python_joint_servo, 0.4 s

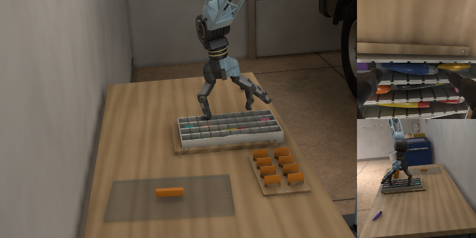R joints -19 84 -50 117 -85 -53 -73, 481 -215 63, -13 5 -99, -92 37 13, 110, tips 0 -68 176, 30 124 157, 0 65 178, -30 124 158. Torso joints 814. Camera 1320 1208 723, -39 -84 -38, -89 45 -7
arm.servo_j([-0.327, 1.461, -0.872, 2.045, -1.485, -0.931, -1.279])
arm.gripper.move(0.110)
arm.move_thumb(0.000, -0.068, 0.176)
arm.move_index(0.030, 0.124, 0.157)
arm.move_middle(0.000, 0.065, 0.178)
arm.move_ring(-0.030, 0.124, 0.158)
torso.move(0.814)

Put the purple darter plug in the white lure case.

arm.servo_j([-0.526, 1.438, -0.904, 2.127, -1.469, -0.772, -1.141])
arm.gripper.move(0.111)
arm.move_middle(0.000, 0.066, 0.178)
arm.move_ring(-0.030, 0.124, 0.157)
torso.move(0.813)
